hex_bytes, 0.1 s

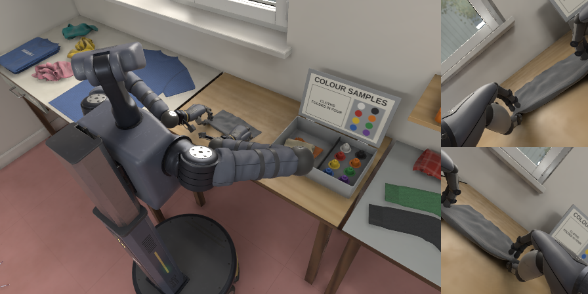R -14 984 908, 24 91 34, 54 -42 73, 13, tips 16 34 124, 24 62 125, 6 62 125, -10 40 64, -22 39 56. L -171 986 1044, 31 91 29, -62 42 -66, 12, tips 16 -35 123, 24 -61 125, 6 -62 125, -10 -41 61, -22 -39 56. Base. Camera 1006, -8 75 66, 99 11 0

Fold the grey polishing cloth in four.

8097CE7E987380380ABC68008008008008008008008008008008008007FF8028108028307EA7837FE800B818008008008008008008007F48008018078168027FE813800800800
